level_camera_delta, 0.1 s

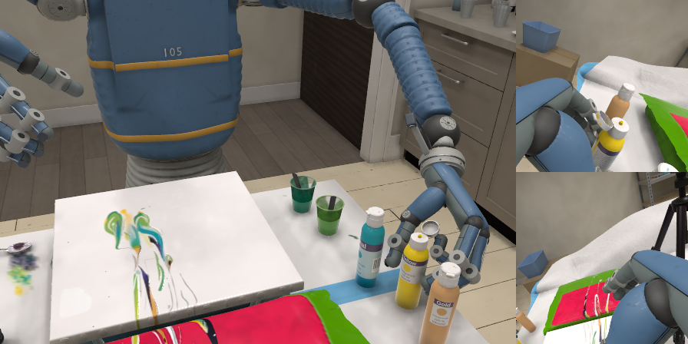R -328 300 745, 76 65 5, 3 4 -100, 154, tips 26 -17 196, 37 167 199, 7 168 200, -22 168 194. L 287 588 694, -63 61 -48, -61 -1 79, 56, tips 27 -34 198, 42 -117 200, 11 -116 200, -18 -65 107. Camera 1428, 0 49 87, 100 0 0

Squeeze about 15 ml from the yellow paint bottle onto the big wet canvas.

R500500500 L500500500500500500495t500495500i500506500m500505500r500500500
